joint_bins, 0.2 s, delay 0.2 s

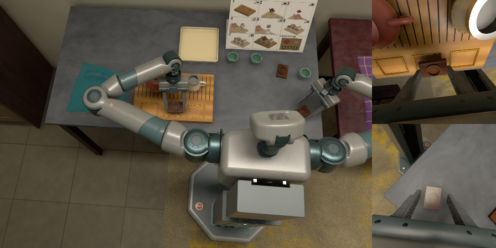R joints 79 71 -85 135 105 -77 -61, 360 -258 849, -22 34 -91, 85 53 0, 75. L joints 86 73 -86 134 -69 100 -113, 316 353 883, -41 -4 -91, 7 -100 1, 72. Torso joints 609. Base. Camera -226 232 2264, 32 4 -95, 8 -100 -2

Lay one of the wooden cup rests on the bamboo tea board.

128 128 128 128 128 128 128 149 128 128 128 128 128 128 128 118 128 128 128 128
